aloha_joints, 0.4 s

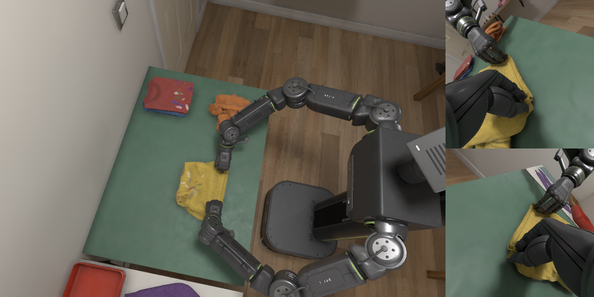R joints 69 25 -91 66 111 -52 -65, 548 -48 15, 0 0 -100, -3 100 0, 1, tips 12 31 106, 17 45 106, 4 45 106, -11 39 103, -23 40 92. L joints 54 35 -65 71 96 -65 -68, 546 144 15, 0 -1 -100, -3 100 -1, 1, tips 13 -34 105, 19 -47 107, 4 -49 105, -11 -42 103, -24 -43 91. Torso joints 706. Base. Camera 566 309 1155, 1 -36 -93, -98 -19 7
[0.944, 0.615, -1.127, 1.232, 1.681, -1.138, -1.182, 0.01, 0.013, -0.034, 0.105, 0.019, -0.047, 0.107, 0.004, -0.049, 0.105, -0.011, -0.042, 0.103, -0.024, -0.043, 0.091, 1.205, 0.438, -1.589, 1.153, 1.940, -0.915, -1.140, 0.02, 0.012, 0.031, 0.106, 0.017, 0.045, 0.106, 0.004, 0.045, 0.106, -0.011, 0.039, 0.103, -0.023, 0.040, 0.092, 0.706, 0.000, 0.000, 0.000]

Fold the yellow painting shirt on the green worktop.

[0.950, 0.620, -1.127, 1.241, 1.678, -1.147, -1.170, 0.00, 0.015, -0.053, 0.097, 0.017, -0.034, 0.101, 0.004, -0.044, 0.103, -0.010, -0.039, 0.101, -0.024, -0.043, 0.091, 1.211, 0.446, -1.589, 1.169, 1.936, -0.914, -1.121, 0.00, 0.015, 0.055, 0.096, 0.016, 0.031, 0.100, 0.004, 0.037, 0.103, -0.011, 0.038, 0.102, -0.023, 0.040, 0.092, 0.706, 0.000, 0.000, 0.000]
